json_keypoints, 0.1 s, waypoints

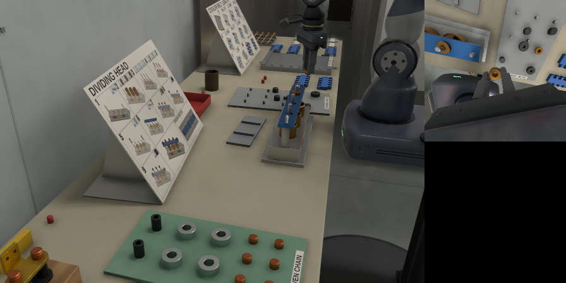R 299 -49 158, -1 -1 -100, 49 -87 0, 25. Base. Camera 229 1251 551, 25 -85 -46, -96 -28 -1
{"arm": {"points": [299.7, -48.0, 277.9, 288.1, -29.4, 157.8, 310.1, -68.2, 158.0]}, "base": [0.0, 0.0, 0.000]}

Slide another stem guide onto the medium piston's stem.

{"arm": {"points": [308.8, 42.6, 296.8, 299.1, 58.7, 176.9, 317.1, 27.1, 176.7]}, "base": [0.1, -0.8, 0.000]}
